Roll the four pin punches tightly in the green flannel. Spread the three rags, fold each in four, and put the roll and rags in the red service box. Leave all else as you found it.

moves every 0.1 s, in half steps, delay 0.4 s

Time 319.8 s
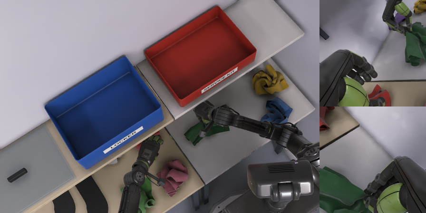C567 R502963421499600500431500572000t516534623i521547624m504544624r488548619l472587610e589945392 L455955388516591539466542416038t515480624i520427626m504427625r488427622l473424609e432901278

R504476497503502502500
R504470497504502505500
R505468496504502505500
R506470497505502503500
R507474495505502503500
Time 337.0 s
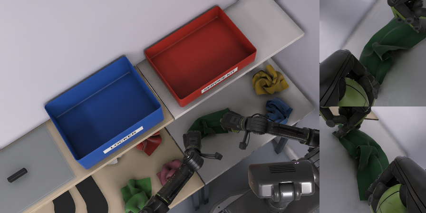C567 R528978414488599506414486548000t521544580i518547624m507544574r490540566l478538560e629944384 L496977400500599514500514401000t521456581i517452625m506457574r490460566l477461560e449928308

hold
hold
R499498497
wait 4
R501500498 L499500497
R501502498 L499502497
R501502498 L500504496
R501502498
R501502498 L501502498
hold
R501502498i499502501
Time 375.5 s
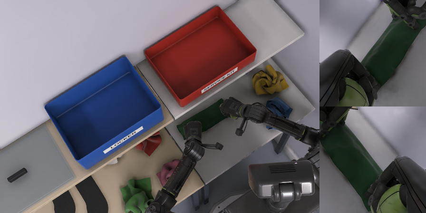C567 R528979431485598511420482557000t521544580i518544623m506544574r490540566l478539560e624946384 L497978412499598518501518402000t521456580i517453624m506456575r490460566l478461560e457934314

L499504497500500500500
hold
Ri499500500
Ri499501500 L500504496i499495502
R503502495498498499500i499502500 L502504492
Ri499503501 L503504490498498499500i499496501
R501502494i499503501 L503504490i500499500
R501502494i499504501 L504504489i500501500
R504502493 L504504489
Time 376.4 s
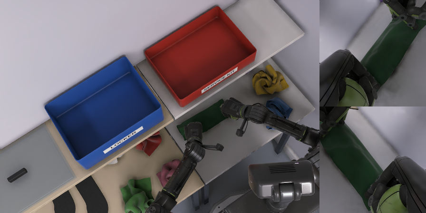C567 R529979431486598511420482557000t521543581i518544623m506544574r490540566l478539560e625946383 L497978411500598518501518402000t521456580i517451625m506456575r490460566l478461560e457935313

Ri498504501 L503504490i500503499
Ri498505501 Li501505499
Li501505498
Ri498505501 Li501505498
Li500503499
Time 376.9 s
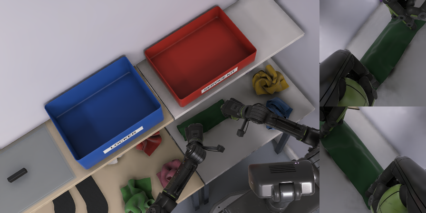C567 R529979430486598510419483556000t521544580i518546624m506544574r490540566l478539560e626946383 L498978409500598518502518402000t521456580i516447626m506456575r490460566l478461560e457935311

Ri498506502
Li499500500
L500498496i500499500
R501498498 L497494496
R501490498500502500500 L495484497498498499500
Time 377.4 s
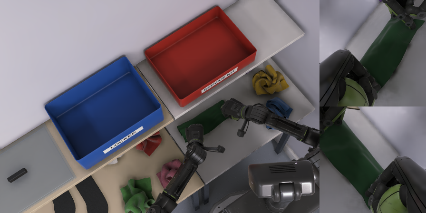C567 R529979430486598510419483556000t521544580i517547624m506544574r490540566l478539560e626946383 L499978408500598518502518402000t521457580i518455624m506456575r490460566l478461560e457936311

R499482502500504500500i499501500 L490472497498494499500
R498474503498506499500i500498499 L483466497500488500500i499496502
R499468506499508497500i501496499 L476464498497482501500
R498470512499512497500 L468466500496476500500i500498501
R496472519497516498500 L463470505496472500500i500499500
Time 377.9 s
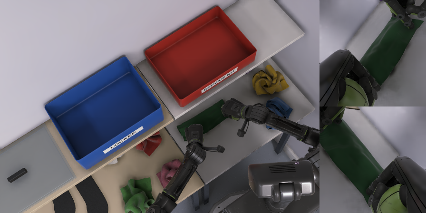C567 R530978429486599510419483557000t521544580i516552626m506544574r490540566l478539560e626946383 L498977408500599517503517401000t521457580i518455623m506456575r490460566l478461560e456935311

R494472524497518496500 L458476509496470500500
R492472527496520495500 L454484513496470500500
R492478527496518495500 L458490513496472500500i500501500
R493486526497514496500 L470494513497478498500i500502499
R493494517498508499500 L483496506498488499500i500501500
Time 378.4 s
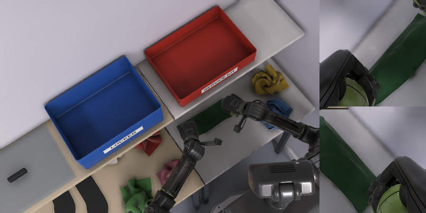C567 R529971433488599509425485565000t521544580i517548625m506544574r490540566l478539560e621946386 L491968408497599513521514403000t521456580i517452624m506456575r490460566l478461560e456934313

R497498505500504500500 L493498501i500499500
hold
hold
R501498498 Li500498501
Rt500501503i499504501m500500501 L501498498i500498501
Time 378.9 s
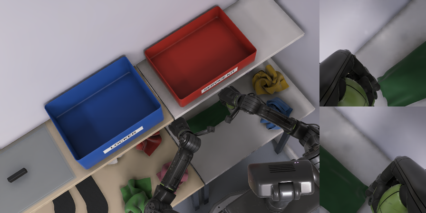C567 R527967440493600507435490575000t521544580i517548625m506544574r490540566l478539560e613946390 L481966412496600509542510410000t521456580i517454624m506456575r490460566l478461560e457933317

Rt499497520i499519504m500501513r500499506l500500502
Rt497479539i500534504m499512534r499503528l501498517
Rt495455540i503551500m498543547r498531552l498513541
Rt496451524i504539497m498554536r498559548l493546546
Ri504527495m499548517r499558527l494562527
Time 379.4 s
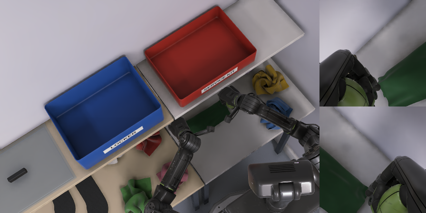C567 R527967440493599507435490575000t521544581i517548625m506544574r490540566l478539560e613946390 L481966412496600509542510410000t521456580i518453624m506456575r490460566l478461560e457933317

Rt499482498i502513496m500527502r499539505l497550504
Rt499491498m500512500r500517498
Rt500495499l500511495
hold
Li499499500
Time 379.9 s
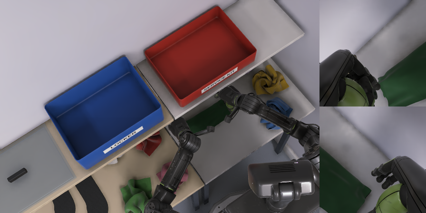C567 R527967440493599507435490575084t516496625i520597627m504594626r488589623l472577610e613946390 L481966412496599509542510410000t521456580i518453624m506456575r490460566l478461560e457933317

Rr500501500 Lt500499506i499492502m500500503
Lt499506527i499474505m499496520r500501511l500501504
Lt496529543i499457504m498475542r499490538l501501523
Lt495548537i503450499m498451545r498462553l498478545
Lt496550517i503469497m499443530r498436542l493444541
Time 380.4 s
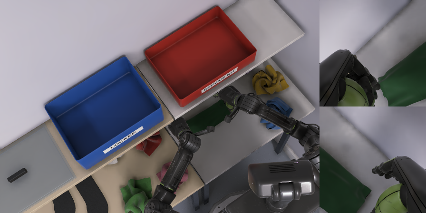C567 R527967440493599507435490575096t515488623i521601626m504606626r488606621l472604602e613946390 L481966412496600509542510410000t521456580i518453624m506456575r490460566l478461560e457933317

Lt498530501i504481496m500466511r499443518l493440521
Lt499514497m500480500r500471502l497455498
Lr500488498l500481493
Ll501492496
hold
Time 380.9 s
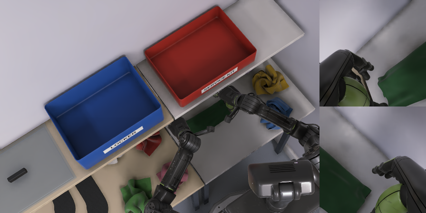C567 R527967440493599507435490575096t515488623i521601626m504606626r488607621l472605602e613946390 L481966412496600509542510410060t516490626i518406627m504424622r488441614l476455596e457933317

Rt500514502i500493500m500491500r500490500l501493504 Lt500491501i500510501m500510500r500510500l500505503
Rt500516502i500491500m500488500r500488500l501491505 Lt500489501i500512501m500512500r500512500l500508504
Rt500514501m500489500r500488500 Lt500485501i500512500m500512500r500512500
Rt499509499i500492499m500489500r500488500l500491504 Lt500488500i500509499m500512500r500511500l500506503
Rt499508500i500490500m500488500r500488500l500490503 Lt500487500i500510500m500512500r500512500l500511503
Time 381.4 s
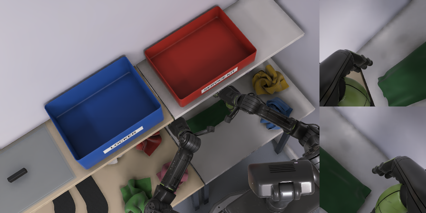C567 R527967440493599507435490575096t515488623i521601626m504606626r488607621l472605602e613946390 L481966412496600509542510410096t515512623i521396625m504394625r488394622l472396602e457933317

Rt500512500i500489500m500488500r500488500l500489502 Lt500487500i500512500m500512500r500512500l501519503
Rt500512500i500488500m500488500r500488500l500487501 Lt500488500i500512500m500512500r500512500
Rt500509500i500489500m500488500r500488500l500489500 Lt500489500i500512500m500512500r500512500l500511500
Rt500508500i500488500m500488500r500488500l500489500 Lt500491500i500512500m500512500r500512500l500510500
Rt500509500i500489500m500488500r500489500l500490500 Lt500491500i500507500m500511500r500507500l500505500
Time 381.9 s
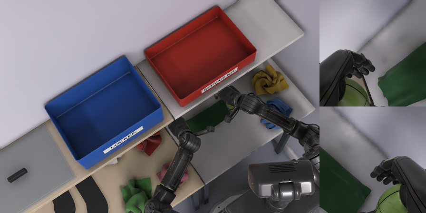C567 R527967440493599507435490575066t515507624i521587625m504589626r488588622l472591609e613946390 L481966412496600509542510410066t515493624i521413625m504412625r488412622l472408608e457933317

Rt500509500i500494500m500494500r500495500l500496500 Lt500492500i500506500m500505500r500505500l500504500
Rt500504500i500496500m500496500r500497500l500496500 Lt500497500m500504500r500504500l500503500
Rt500501499r500499500 Li500502500m500501500
Rt500501500 Lt501492498i500505499m500504499
R498500499 L500500500t500498500i501500500m500501500
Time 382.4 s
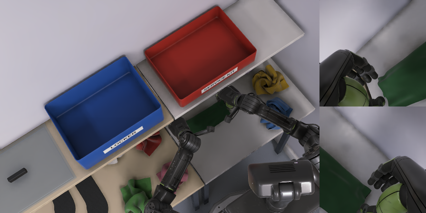C567 R527967440493599507435490575033t515522625i521569626m504570626r488570622l472572610e613946390 L481966412496600509542510410031t515477624i521431625m504431625r488430622l472429610e457933317

hold
R499500497t500501500 L500500500
R499500497 L500500500i500499500m500499500
R499502497 L503502499t500501500
hold
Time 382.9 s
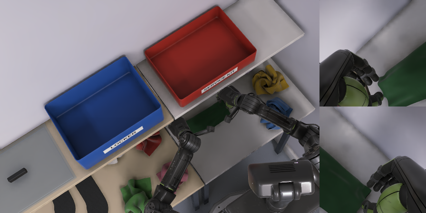C567 R527967440493599507435490575024t515526624i521566626m504566626r488567622l472569610e612946389 L481966412496600509542510410020t515470624i521436625m504435625r488434622l472432610e457933317

R500500500 L500500500
R498500499 L500500500e497494505
R498500499 L500500500
R499502497 L500502500
hold
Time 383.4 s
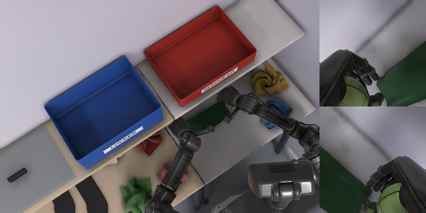C567 R527968440493599507435490575023t515528625i521565626m504566626r488567622l472569610e612946389 L481967412496600509542510410023t515472624i521434625m504434625r488434622l472432610e458933318

R499500497 L501500498
R498500499503500499500 L500500500502498501500
L500502500
R501500498500500500500 L501500498500500500500
hold
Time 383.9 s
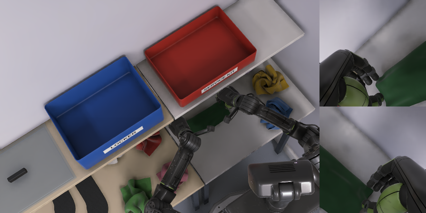C567 R526969440493599507435490575023t515528625i521565626m504566626r488567622l472569610e612946389 L481968413496600509542510410023t515472624i521434625m504434625r488434622l472432610e457933318

hold
hold
R499500497 L501500498
R499504497 L501504498
R499508497 L501510498
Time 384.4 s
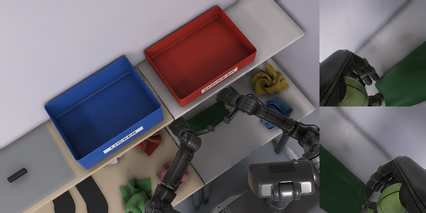C567 R526970440493599508435490575023t515528625i521565626m504566626r488567622l472569610e612946389 L481968413496599509542510410023t515472624i521434625m504434625r488434622l472432610e458933318

R499510497 L501512498
R499510497 L501512498
R501512498 L501512498
R499512497 L501510498
R499512497 L501510498
R500510496 L501512498
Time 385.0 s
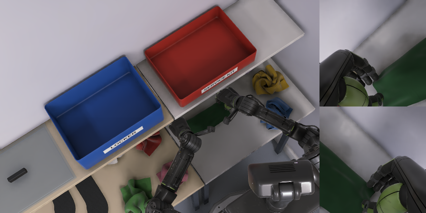C567 R526972440493599508435490575023t515528625i521565626m504566626r488567622l472569610e612947388 L481971413496599509542510410023t515472624i521434625m504434625r488434622l472432610e458934318

R500510496 L501512498
R499508497 L501510498
R500506500 L499506497
hold
hold
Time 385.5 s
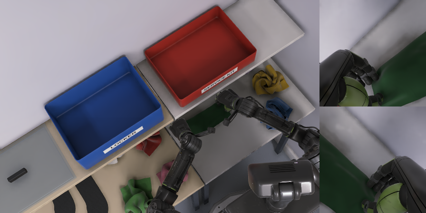C567 R526976440493599508435490575023t515528625i521565626m504566626r488567622l472569610e612948387 L481975413496599509542510410023t515472624i521434625m504434625r488434622l472432610e459935317

hold
R499498497 L501498498
R499500497 L501502498
R501504498 L500504500500502500500
R501504498 L500504500
R500504500
L499504497
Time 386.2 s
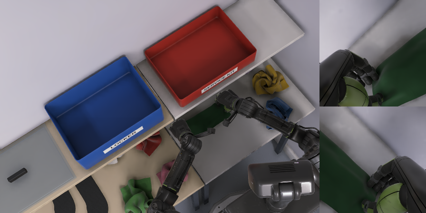C567 R526977440493599508435490575023t515528625i521565626m504566626r488567622l472569610e612948386 L481976413496599509542510410023t515472624i521434625m504434625r488434622l472432610e460936317

Li499500500
R501504498
hold
Rt500499500
Li500501500
R500504500t500505500i500494500m500494500r500495500l500494500 Lt500496500i500505500m500505500r500505500l500506500
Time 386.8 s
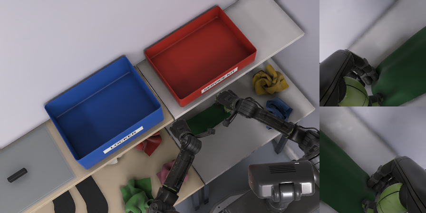C567 R526978440493599508435490575022t515528624i521565626m504566626r488567622l472569610e612948386 L482977413496599510541511410023t515472624i521434625m504434625r488434622l472432610e460936317

R499504502t500504500 L497504501
R497504501t500504500i500493499m500494499r500495500l500494500 Lt500496500i500505500m500505500r500505500l500506500
R497504501t500504500i500493499m500494499r500495500l500494500 L499502502t500496500i500505500m500505500r500505500l500506500
R497502501m500494500r500495500l500494500 L499502502i500505500m500505500r500505500l500506500
R497502501t500503500i500496500r500495500l500494500 L499504502t500496500i500506500m500505500r500505500l500506499
R499502502t500504500i500496500m500495500r500495500l501494500 L499504502t500496500i500506500m500505500r500505500l500507499
R499504502t500504500i500496500m500494499r500495500l501494500 Lt500495500i500506500m500505500r500505500l500506500
R498504503t500504500i500495500m500494500r500495500l500494499 L498504499t500495500i500507499m500505500r500505500l501505500
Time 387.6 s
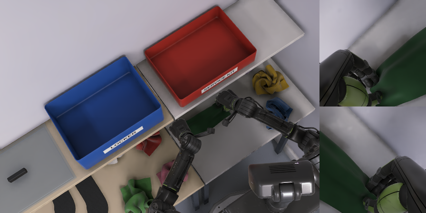C567 R525978440493599508435490575010t515533624i521558625m504559625r488561622l472561610e612948386 L481977414496599510542511410013t515468624i521439626m504440625r488440622l472439610e460936317

R496504503i500494499m500494500r500495500l500495499 L498504499t500494500i500508499m500506500r500506500l501504500
Rt500501499i500493498m500495499r500495500 L500506500t500493499i500503499m500506499r500505500
Rt501515495i499492497m501496497r500495500 Lt500490497i500506498m500503498
Rt503527490i499487495m501493496 L499506497t502477491i499513495m501507496
Rt504536484i498482492m501491495 Lt504467485i498519492m501509495
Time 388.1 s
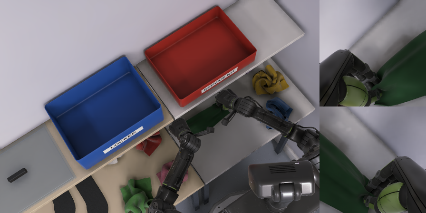C567 R524978441493599508435489575002t515536625i521553626m504552626r488553622l472552610e611948387 L481977415496599510542511410003t515464625i521445626m504447626r488448622l472449609e460935318

L499504497t504465483i498521491m501510495
Li497520491
hold
hold
R500498500497500498500i497481491 L499498497497500498500
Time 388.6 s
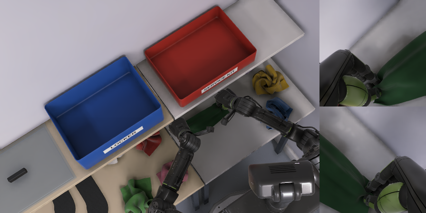C567 R524978442493599508435489575000t515537625i522551626m503550626r488547622l472549609e610948387 L481977415496599510542511410000t515462625i522447626m504450625r488453622l473451609e460935318

R499490502495500497500 L498492499493500496500
R498486503493500496500 L499488502493500496500
R499484502493500496500 L502484501495498497500
R499482502495500497500 L500482500495500497500
R499482502495498497500 L500484500493500496500
R496484503493498496500 L497484501493500496500
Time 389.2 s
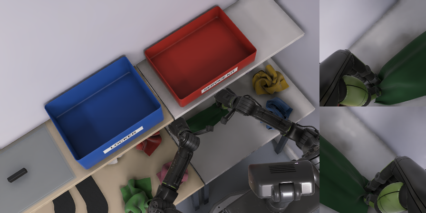C567 R524977442494600506435492575000t515538625i522552626m502550626r488546622l472549609e609947388 L480976415497600507542508409000t516461625i522447626m504452625r488453622l473451609e460935319

R495484504493500496500 L496484503496500495500
R495484504495500497500 L495484504496500495500
R497484505495500497500 L498484503494500494500
R497486505493500496500 L498484503496500495500
R494484506493500496500 L495484504496500495500
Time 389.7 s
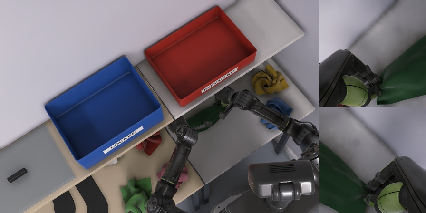C567 R523973443498600500434499575000t515538625i522552626m502550626r488546622l472549609e606945392 L480973416501600501542501409000t516461625i522447626m504452625r488453622l473451609e460932322

R495486504495500497500 L495486504496500495500
R495486504495500497500 L495486504495500497500
R496486507495502497500 L495486504495500497500
R494484506494502499500 L495486504496498495500
R497490501 L497490501
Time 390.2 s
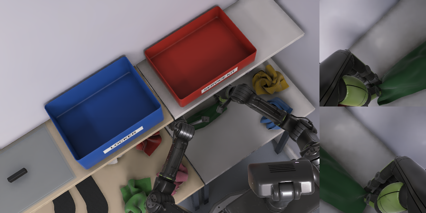C567 R522970445501600493434506575000t515538625i522552626m502550626r488546622l472549609e602943396 L480969417505600496542495409000t516461625i522447626m504452625r488453622l473451609e459930325

hold
hold
R501498498
R501498498 L502498497
R504498493504498500500 L505498491502502501500
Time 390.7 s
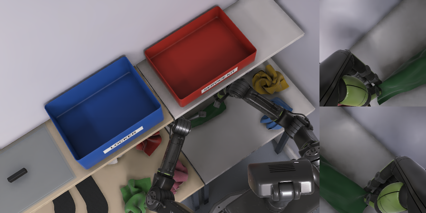C567 R521967446503599488435511575000t515538625i522552626m502550626r488546622l472549609e599940399 L478966419509599493543489410000t516461625i522447626m504452625r488453622l473451609e459928328

R509496484508498502500 L508496486504502505500
R512498479510500503500 L511496481508500507500
R514498478509500505500 L514498476508500507500
R514500478509500505500 L514500476508500507500
R513502477510500503500 L514500478508502507500
R512506479510500503500 L512504479508502507500
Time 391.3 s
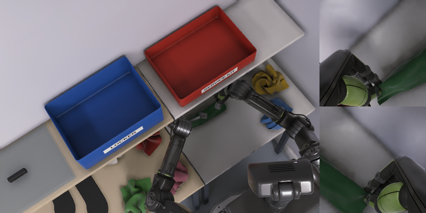C567 R522967445502600491434508575000t515538625i522552626m502550626r488546622l472549609e601941398 L479966418507600494542491410000t516460625i522447626m504452625r488453622l473451609e459928327

R511508481507500504500 L511506481507500504500
R512508482506500506500 L511508481507500504500
R512508484507500504500 L510508483507500504500e497506485
R510510483507500504500 L510510483507500504500
R510510483507500504500 L510510483507500504500
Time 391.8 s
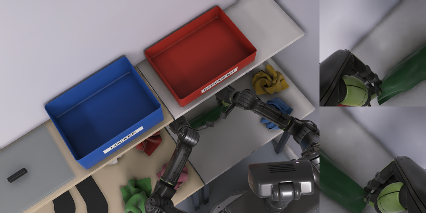C567 R525968440498600500434499575000t515538625i522552626m502550626r488546622l472549609e608945392 L483967412501600502542501409000t516460625i522447626m504452625r488453622l473451609e458932321

R510510483507500504500 L510512483507500504500
R509510484507500504500 L510510483507500504500
R509510484504500505500 L509510484505500503500
R511510485503500504500 L511510485503500502500
R510508487503500502500 L510508487503500502500
